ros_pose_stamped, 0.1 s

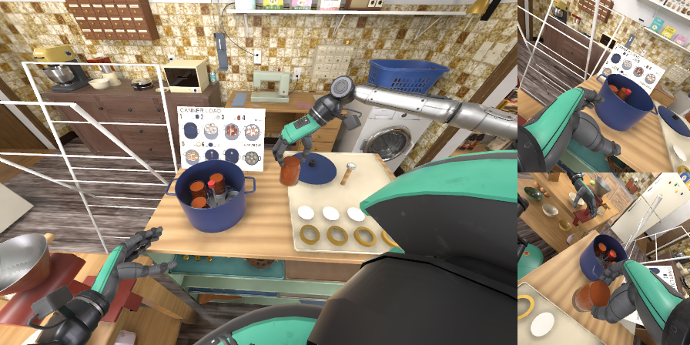R 378 -349 265, 3 -3 -100, 43 90 -1, 50, tips 15 13 125, 24 78 126, 6 78 126, -10 43 56, -22 42 51. L 355 57 174, 13 -87 -47, -99 -14 -1, 90, tips 15 6 124, 21 -99 126, 4 -100 125, -12 -100 122, -28 -100 105. Base. Head -32 42. Camera 77 -44 599, 62 -39 -68, -52 -85 1
right_pose: {position: {x: 0.3776, y: -0.3494, z: 0.2651}, orientation: {x: 0.218, y: 0.976, z: -0.010, w: 0.020}}
right_gripper: {position: 0.0505}
right_thumb: {thumb_x: 0.0148, thumb_y: 0.0126, thumb_z: 0.1245}
right_index: {index_x: 0.0242, index_y: 0.0781, index_z: 0.1256}
right_middle: {middle_x: 0.0056, middle_y: 0.0781, middle_z: 0.1258}
right_ring: {ring_x: -0.0099, ring_y: 0.0431, ring_z: 0.0558}
right_little: {little_x: -0.0218, little_y: 0.0418, little_z: 0.0505}
left_pose: {position: {x: 0.3555, y: 0.0568, z: 0.1738}, orientation: {x: 0.645, y: -0.565, z: 0.390, w: 0.334}}
left_gripper: {position: 0.0901}
left_thumb: {thumb_x: 0.0152, thumb_y: 0.0059, thumb_z: 0.1240}
left_index: {index_x: 0.0210, index_y: -0.0990, index_z: 0.1256}
left_middle: {middle_x: 0.0041, middle_y: -0.0995, middle_z: 0.1253}
left_ring: {ring_x: -0.0124, ring_y: -0.1000, ring_z: 0.1216}
left_little: {little_x: -0.0280, little_y: -0.0996, little_z: 0.1048}
base: {forward: 0.0000, left: 0.0000, turn_left: 0.000}
head: {pan: -0.550, tilt: 0.739}

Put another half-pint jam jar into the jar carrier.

right_pose: {position: {x: 0.4051, y: -0.2838, z: 0.2664}, orientation: {x: 0.119, y: 0.993, z: -0.006, w: 0.021}}
right_gripper: {position: 0.0361}
right_thumb: {thumb_x: 0.0171, thumb_y: 0.0427, thumb_z: 0.1185}
right_index: {index_x: 0.0221, index_y: 0.0631, index_z: 0.1235}
right_middle: {middle_x: 0.0055, middle_y: 0.0620, middle_z: 0.1214}
right_ring: {ring_x: -0.0103, ring_y: 0.0425, ring_z: 0.0561}
right_little: {little_x: -0.0211, little_y: 0.0410, little_z: 0.0512}
left_pose: {position: {x: 0.3556, y: 0.0574, z: 0.1737}, orientation: {x: 0.645, y: -0.565, z: 0.390, w: 0.334}}
left_thumb: {thumb_x: 0.0154, thumb_y: 0.0059, thumb_z: 0.1240}
left_index: {index_x: 0.0210, index_y: -0.0992, index_z: 0.1256}
left_middle: {middle_x: 0.0040, middle_y: -0.0997, middle_z: 0.1252}
left_ring: {ring_x: -0.0125, ring_y: -0.0998, ring_z: 0.1216}
left_little: {little_x: -0.0281, little_y: -0.0993, little_z: 0.1044}
